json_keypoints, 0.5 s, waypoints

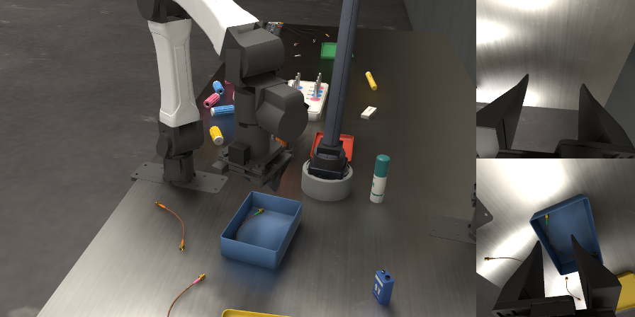R 152 -88 88, -3 0 -100, 24 97 -1, 44. L 398 296 129, 2 -5 -100, 3 100 -5, 75. Camera 876 107 558, -82 -28 -49, -32 95 0
{"right": {"points": [155.6, -88.2, 208.1, 144.7, -119.1, 88.4, 159.8, -57.1, 88.0]}, "left": {"points": [396.1, 302.5, 249.0, 399.3, 343.6, 126.7, 396.5, 248.8, 131.6]}}

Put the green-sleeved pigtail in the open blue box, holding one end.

{"right": {"points": [154.9, -88.7, 258.6, 142.8, -124.2, 139.0, 160.0, -53.5, 138.4]}}
